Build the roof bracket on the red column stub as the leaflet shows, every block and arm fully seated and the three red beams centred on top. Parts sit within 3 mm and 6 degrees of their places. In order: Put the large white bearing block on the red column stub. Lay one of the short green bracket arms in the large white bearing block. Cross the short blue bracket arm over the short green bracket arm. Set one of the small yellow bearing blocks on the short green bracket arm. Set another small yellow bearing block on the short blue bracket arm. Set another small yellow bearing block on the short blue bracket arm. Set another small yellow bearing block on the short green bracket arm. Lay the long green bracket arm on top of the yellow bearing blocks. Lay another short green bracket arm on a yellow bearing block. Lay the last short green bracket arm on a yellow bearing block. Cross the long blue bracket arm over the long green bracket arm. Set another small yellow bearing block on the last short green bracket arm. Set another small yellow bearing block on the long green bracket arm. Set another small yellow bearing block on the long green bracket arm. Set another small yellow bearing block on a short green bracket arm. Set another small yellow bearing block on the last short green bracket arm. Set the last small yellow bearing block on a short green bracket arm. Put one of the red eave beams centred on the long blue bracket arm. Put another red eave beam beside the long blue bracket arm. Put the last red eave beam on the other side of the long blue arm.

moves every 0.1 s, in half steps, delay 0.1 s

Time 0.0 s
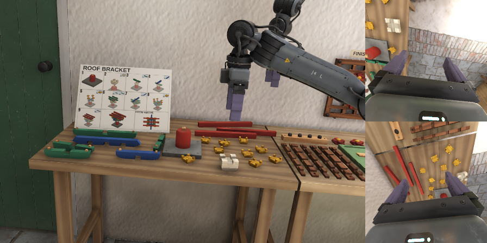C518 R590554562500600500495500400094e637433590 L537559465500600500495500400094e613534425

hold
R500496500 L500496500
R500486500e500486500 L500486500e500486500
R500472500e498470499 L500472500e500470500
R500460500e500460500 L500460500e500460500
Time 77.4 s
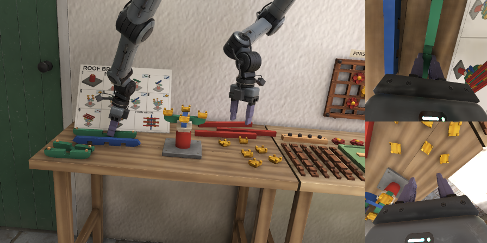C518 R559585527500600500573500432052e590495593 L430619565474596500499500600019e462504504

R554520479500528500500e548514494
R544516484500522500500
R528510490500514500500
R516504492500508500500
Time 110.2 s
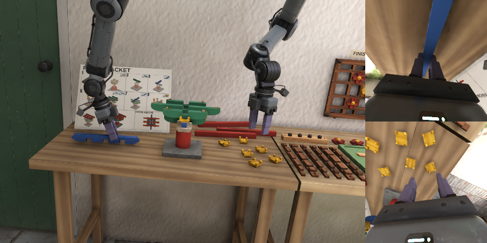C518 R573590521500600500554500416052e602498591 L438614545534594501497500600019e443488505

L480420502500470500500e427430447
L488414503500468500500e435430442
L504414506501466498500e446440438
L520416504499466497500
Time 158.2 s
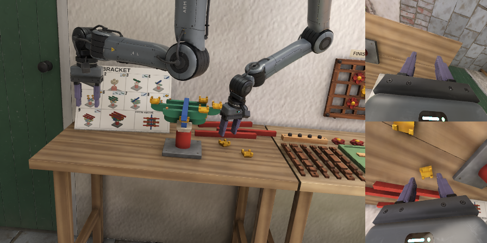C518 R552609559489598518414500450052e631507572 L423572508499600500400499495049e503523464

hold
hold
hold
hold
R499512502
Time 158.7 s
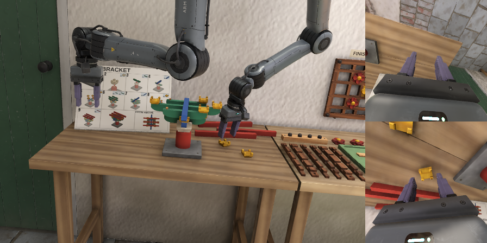C518 R552610559489598518414500450052e630508571 L423572508500600500400500495049e503523464

R497526503500498500500
R494536504e476508501
R495540507500500500460
R495532507500500500460
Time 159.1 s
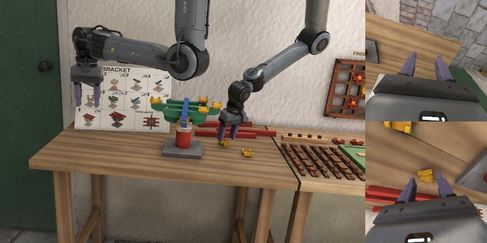C518 R551616560489598518414500449052e627509571 L423572508500600500400500495049e503523464

R499520502500500500460
R499510502
R500502500500500500460
R500500500500500500464
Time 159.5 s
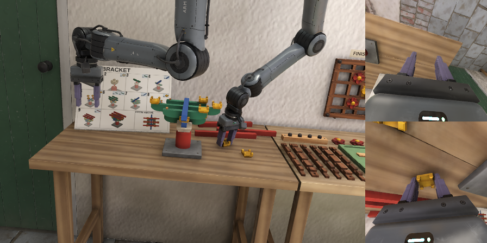C518 R550621561489598518414500449036e624510570 L423572508500600500400500495049e503523464

hold
hold
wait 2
R500488500
R499472502
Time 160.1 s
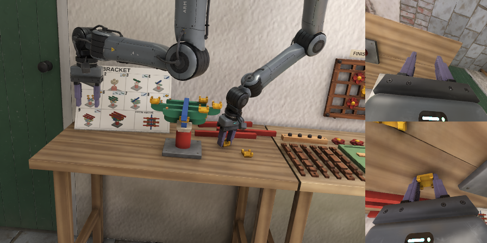C518 R550621561489598518414500449035e624510570 L423572508500600500400500495049e503523464

R497450507500506500500
R491430511498510499500e526488506
R483416521498514499500
R474410530500516500500
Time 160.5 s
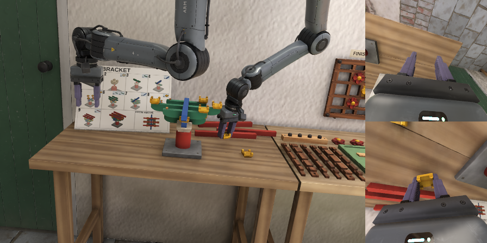C518 R549610562490598518412500453035e628508571 L423572508500600500400500495049e503523464

R472412536501518498500
R467412538501518498500
R457414536500518500500
R451420529500518500500
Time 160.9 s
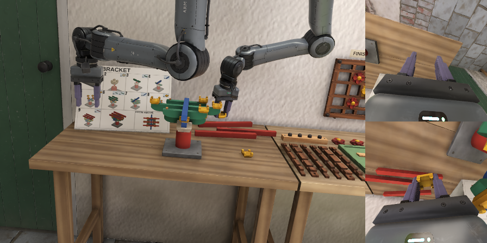C518 R543590570492598519407500464035e630512563 L423572508500600500400500495049e503523464

R441430516501516498500
R431438504501516498500
R421448491501518498500
R416458478501518498500
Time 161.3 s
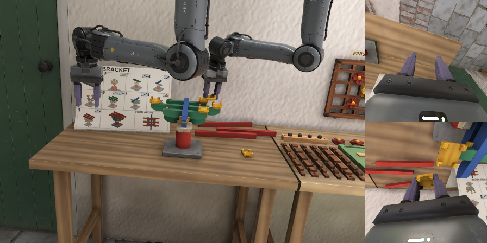C518 R530574574494598520403499476035e610523538 L423572508499600500400499495049e503523464

R409468468500516500500
R407474463500516500500
R409480459500516500500
R412486461499516502500
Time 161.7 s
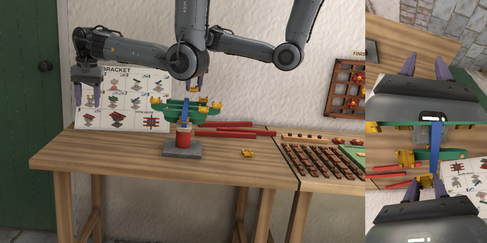C518 R511566568498598521401501490035e591522536 L423572508499600500400499495049e503523464

R423496466499514502500
R436506471500512500500
R457520480499510502500
R476530490499506502500
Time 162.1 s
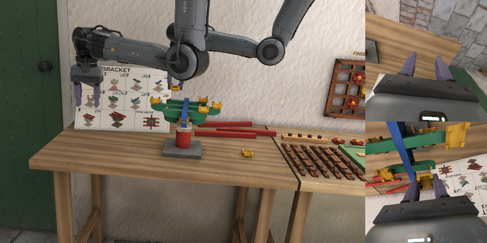C518 R494565561501598521400501501035e577519541 L423572508499600500400499495049e503523464

R493528497
R498520499
hold
hold
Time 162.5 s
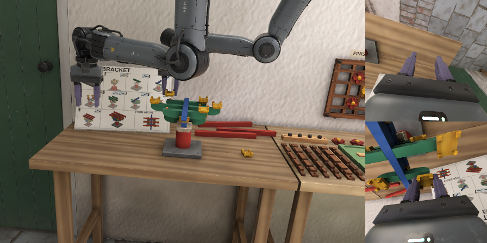C518 R490571560501598521400500504035e575518545 L423572508500600500400500495049e503523464

R500500500
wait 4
R500502500500502500500
R501504503
R503506503
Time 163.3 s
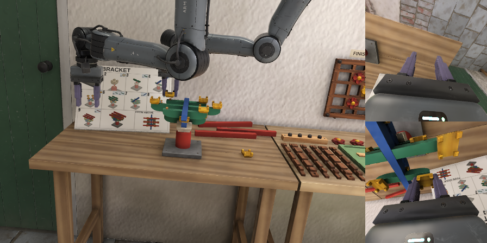C518 R490571559501598521400500504035e576518545 L423572508500600500400500495049e503523464

R501508503
R500508500
R498508499
R498508499
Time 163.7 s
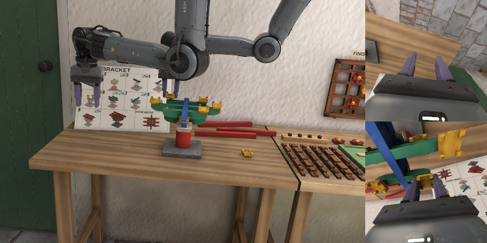C518 R491573560501598521400500505035e576517546 L423572508500600500400500495049e503523464

R500508500
R500506500
hold
hold
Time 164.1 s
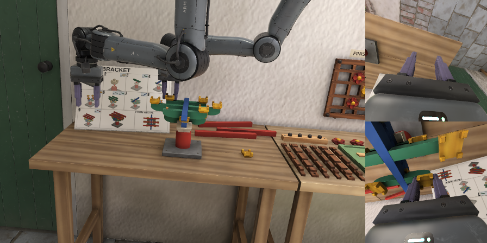C518 R491575560501598521400500505035e576517548 L423572508500600500400500495049e503523464

R500500500500500500517
hold
hold
hold
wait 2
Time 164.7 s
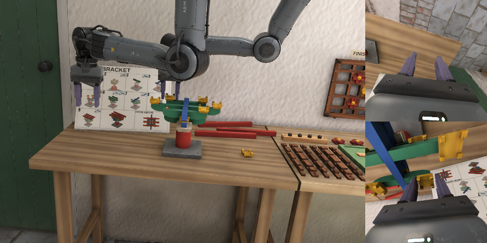C518 R491575560501598521400500505051e576517548 L423572508500600500400500495049e503523464

hold
hold
R501488498
R503474499
R511456494
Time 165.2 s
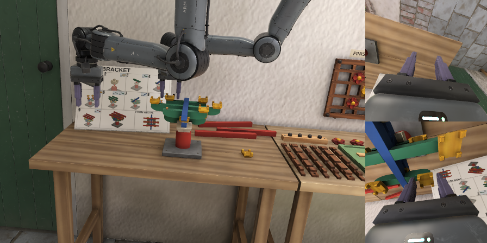C518 R491573560501598521400500505052e576517547 L423572508500600500400500495049e503523464

R524442489500498500500e511512448
R550448480e530516434
R574460475500496500500e554518429
R589476468e571516434
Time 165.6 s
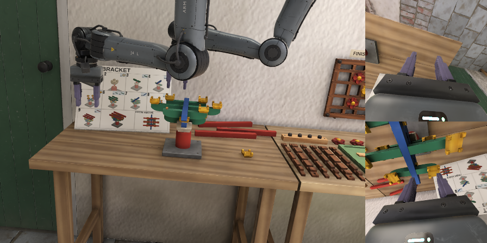C518 R499561556500598520400499503052e580520536 L423572508500600500400500495049e503523464

R594488463501496498500e582512443
R596498462e587508454
R594504463501496498500e592502463
R594510463501496498500e593496474
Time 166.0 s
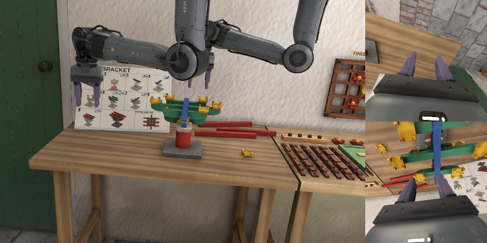C518 R519559548500598521400499500052e598523523 L423572508500600500400500495049e503523464

R594516463500496500500e598490485
R591524464500496500500e598486500
R590528466
R588532466501496498500
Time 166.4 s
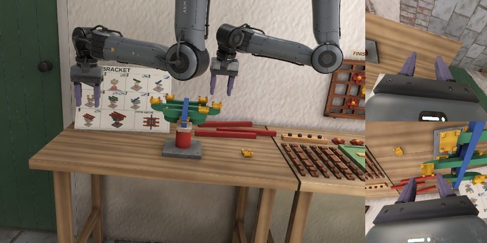C518 R540563540499598521400499497052e620521520 L423572508500600500400500495049e503523464

R587538467
R580548471498496499500
R572554474497496501500e539472625
R555552484e506478626
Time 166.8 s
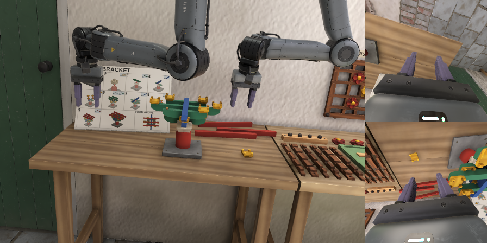C518 R559572532498598521400500494052e638515534 L424572508500600500400500495049e503523464

R535546495500498500500e478482604
R522542494498498499500e463482604
R521542496498498499500e454468615
R521550502e440462616
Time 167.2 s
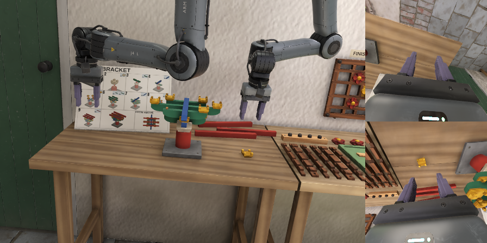C518 R567582530498598521400499492052e635511560 L423572508499600500400499495049e503523464

R517560507498498499500e428464598
R510564508e427472569
R505568513500496500500e438482543
R502572516e455494520
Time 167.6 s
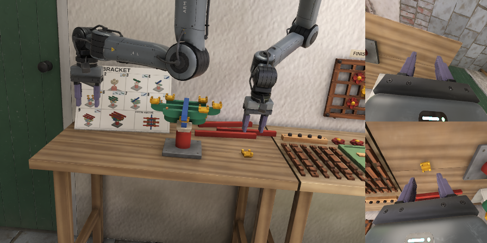C518 R570595532498598521400500491052e620504582 L423572508499600500400499495049e503523464

R498564514e474502504
R497550512499498502500e486504496
R497534507e496506494
R498520504e501506492
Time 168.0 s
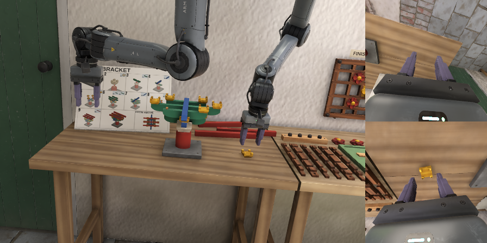C518 R570609535498598521401500489052e614503584 L423572508499600500400499495049e503523464

R500510500
hold
hold
hold
R499512502e506506492
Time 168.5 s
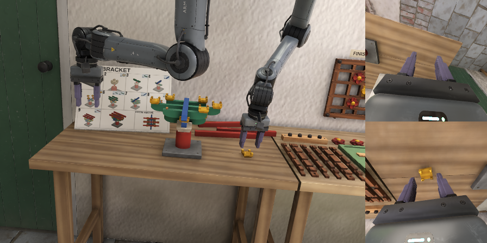C518 R570611535497598521401499489052e614504583 L423572508500600500400500495049e503523464

R498526506e509510484
R500536506e506514481
R500540506500498500460e501514481
R500532506500498500460e503512484
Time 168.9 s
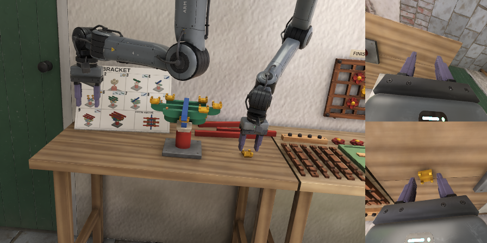C518 R570616536497598521401500489052e615506580 L423572508500600500400500495049e503523464

R498520504500500500460e503508488
R499510502
hold
R499500502500500500460
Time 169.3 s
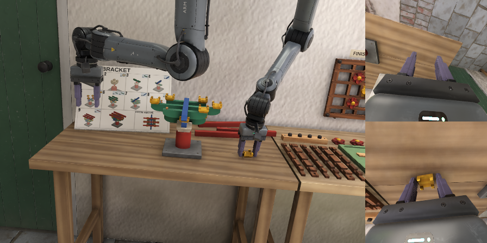C518 R570621537498598521401500489041e615508578 L423572508500600500400500495049e503523464

R502500501500500500490
R502500501500500500490
R500500500500500500490
hold
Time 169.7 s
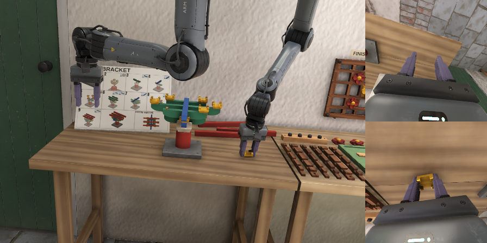C518 R570621537497598521401500489035e615508578 L423572508500600500400500495049e503523464

hold
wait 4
R501486498e514498497
R500470494e529494497
R503446488500502500500e533490505
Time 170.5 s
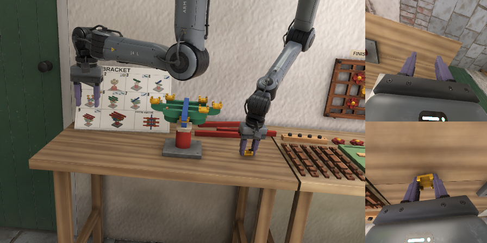C518 R570619537498598521401500489035e617508577 L423572508500600500400500495049e503523464

R503422484e534484512
R501404481500504500500e537482509
R499398478e541486500
R488398477500504500500e547496481
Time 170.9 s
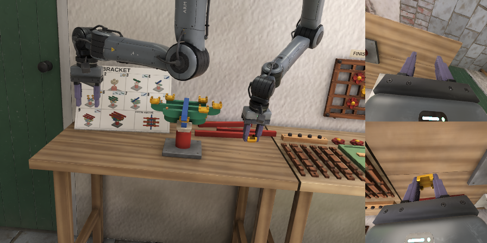C518 R570600532498598520400500491035e625504579 L423572508500600500400500495049e503523464

R474400478500506500500
R456406481
R438416487503504499500
R421432491503504499500
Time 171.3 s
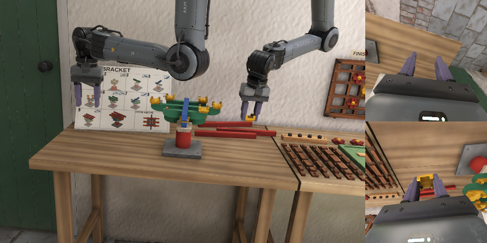C518 R563579528499598520400500494035e635506570 L424572508500600500400500495049e503523464

R409444494500504500500
R402456496500504500500
R398466496502504501500
R395474497502504501500
